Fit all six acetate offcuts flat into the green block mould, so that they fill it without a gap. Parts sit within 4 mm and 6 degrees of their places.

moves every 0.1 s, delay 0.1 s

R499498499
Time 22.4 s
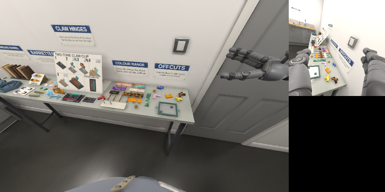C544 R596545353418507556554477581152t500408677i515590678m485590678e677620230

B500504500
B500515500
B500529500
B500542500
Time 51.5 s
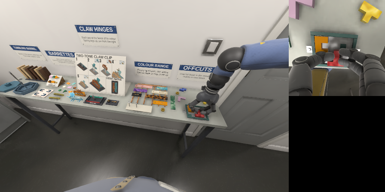C544 R588625344501600499599498484010t500482659i515515660m485515660e667496289

Rt500495500i500506500m500506500
Rt500487501i500513500m500513500
Rt500483502i500518502m500518502
hold
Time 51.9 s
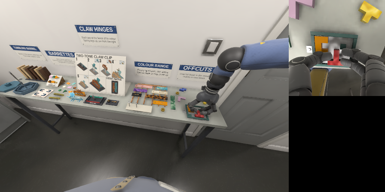C544 R588625345501600499599498484029t500473660i515524660m485524661e667496289

Rt500491501
Rt500494501
Rt500495501
hold
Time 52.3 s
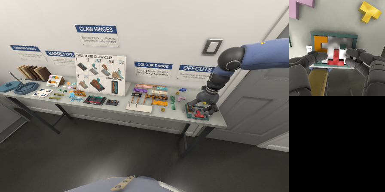C544 R588625345501600499599499484050t500463660i515535662m485535662e667496289

R498498499
R498496499t500498501
R500494500
R502490503500501499500t500502500
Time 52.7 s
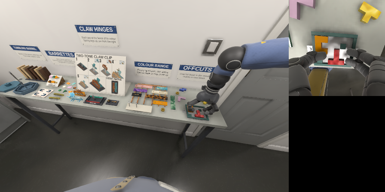C544 R588624345501600499599499484053t500460661i515535662m485535662e667496288

R507489507500504499500
R513489514500506500500t500502500
R519492521500509500500
R525494526500511500500t500501500e503502496
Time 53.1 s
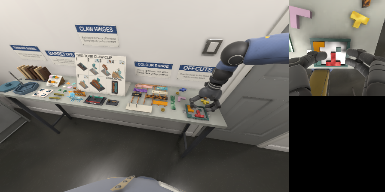C544 R594620351501600498597498475051t500462661i515535662m485535662e669496286

R528496530500512499500
R528498531500513499500
R526502527500512499500
R522504522501510499500
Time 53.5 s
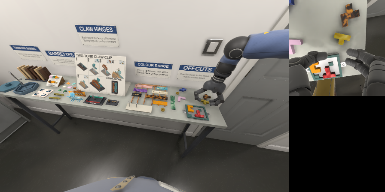C544 R606620364501600497591498458050t500463661i515535662m485535662e669497287

R515505516501507499500
R508506510501504499500
R503505504501502499500
hold
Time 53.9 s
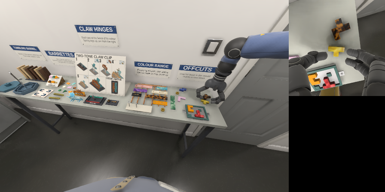C544 R611623369502600498587497451050t500463661i515535662m485535662e669499288

R499499499
R499498499500500500500
hold
hold
R499501500
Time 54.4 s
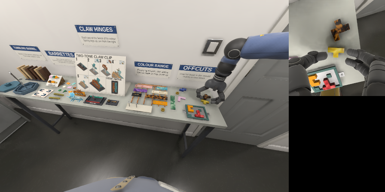C544 R611623369502600498587497451050t500463661i515535662m485535662e669500288

R499503500e499501502
R498507499
R498509499
R499509499
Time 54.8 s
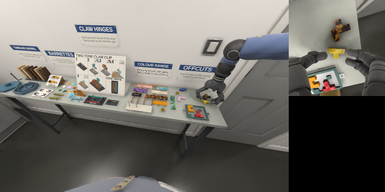C544 R611625369502600498587497451050t500463661i515535662m485535662e668499289

R499505500
R499501500
hold
hold
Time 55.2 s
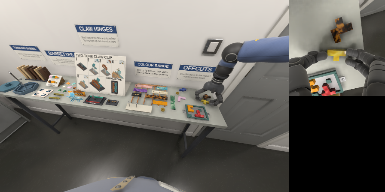C544 R611628369502600497587497451050t500463661i515535662m485535662e668501290

Rt500505498i500496498m500496498
hold
Ri500496498m500496498
Rt500498500i500502500m500495499
Rm500495499
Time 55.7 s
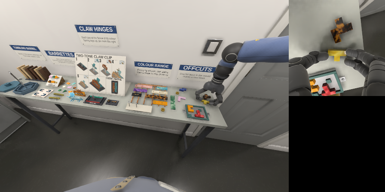C544 R611628369502600498587497451044t500466659i515533661m485532660e668501290

Rm500495500
Rm500495500
Rm500495500
Rm500495500
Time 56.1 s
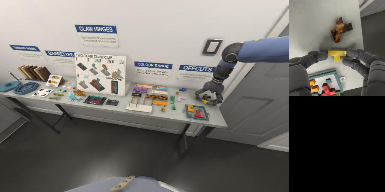C544 R611628369502600498587497451044t500464659i515535661m485526660e668501290

Rm500495500
Rm500495500
Rm500495500
Rm500495500
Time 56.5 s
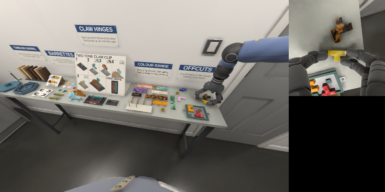C544 R611628369502600498587497451041t500464659i515535661m485519660e668501290

Rm500495500
Rm500495500
Rm500495500
Rt500501500i500499500m500500499
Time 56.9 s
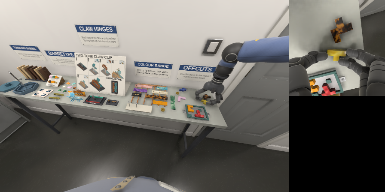C544 R611628369502600498587497451039t500463660i515535661m485514660e668501290

Rt500504499i500498499m500499498
Ri500497499
Rm500498499
Rt500502499
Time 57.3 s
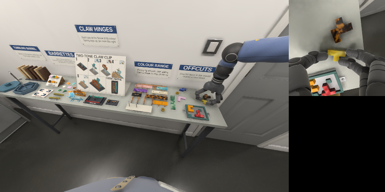C544 R611628369502600498587497451036t500465659i515533660m485515660e668501290

Rm500497499
hold
R499498499
R499497499
R499495499
R499493499
R498492499500502500500
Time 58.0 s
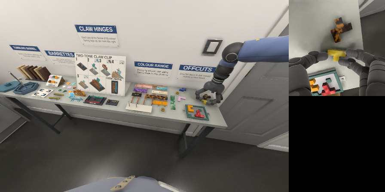C544 R611627369502600498587497451036t500465659i515533660m485515660e669501290

R497491499500504500500
R496491497500510500500
R493491495500518500500
R490491494500527500500e500500500
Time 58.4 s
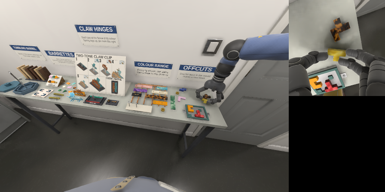C544 R610624369501600497581497441036t500465659i515533660m485515660e669500289

R487492492500536500500e500500500
R485493491500541500500e501504501
R485494491499543500500e502506501
R485494491499543500500e502506501
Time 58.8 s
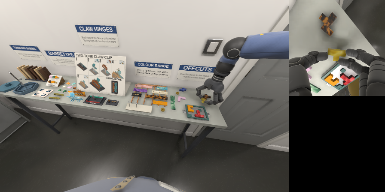C544 R605622366500600497545497411036t500465659i515533660m485515660e669500289

R484495490500543499500e503506500
R484495490500544499500e503506500
R484496491500545500500e503506500
R485497491500543500500e503506499
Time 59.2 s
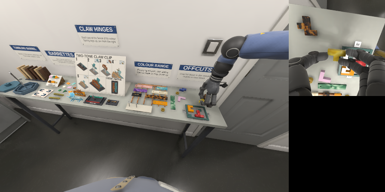C544 R598620362499600496472496404036t500465659i515533660m485515660e670502289

R485498491500542500500e503508500
R485499491500542500500e503507500
R486500491500542500500e503506500
R485500491500541500500e502506501
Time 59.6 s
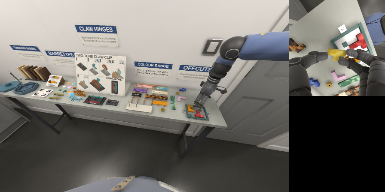C544 R593620358498600497424497435036t500465659i515533660m485515660e670504289

R485501491500542500500e502508502
R486502491500539501500e501506501
R488502492500533501500
R491502494500524500500
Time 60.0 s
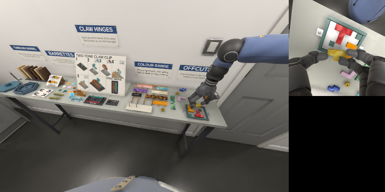C544 R587621355497600499400497491036t500465659i515533660m485515660e670505290

R494503496499515500500
R497503498500508501500
R498501499
R499499499500500500500
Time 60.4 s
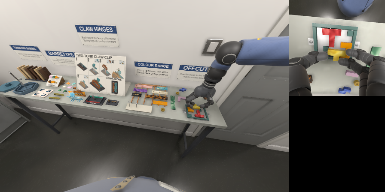C544 R585623353496600499402496517036t500465659i515533660m485515660e670507291

hold
hold
R498498498500497500500
R498499497500495500500
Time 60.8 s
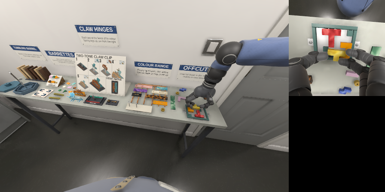C544 R584623353496600499401496517036t500465659i515533660m485515660e670507291

R499499498501496500500
R499500499
R499502499
R499503499
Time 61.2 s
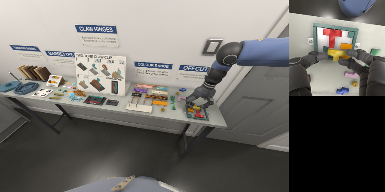C544 R584623353496600500401496512036t500465659i515533660m485515660e670508291

R499503499
R499502499
R499502499
R499502499
